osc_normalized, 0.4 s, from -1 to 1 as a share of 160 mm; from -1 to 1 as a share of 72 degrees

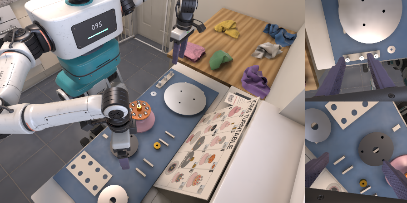R 506 -221 145, -1 1 -100, -74 67 1, 122. L 380 269 186, 0 0 -100, 6 -100 0, 50. Base. Camera 735 -376 746, -38 49 -78, 76 65 4

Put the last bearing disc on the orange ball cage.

[0.236, -0.481, -0.185, -0.005, -0.002, 0.001, -0.90, 0.000, 0.000, 0.000, 0.000, 0.000, 0.000, 0.22, 0.000, 0.000, 0.000]
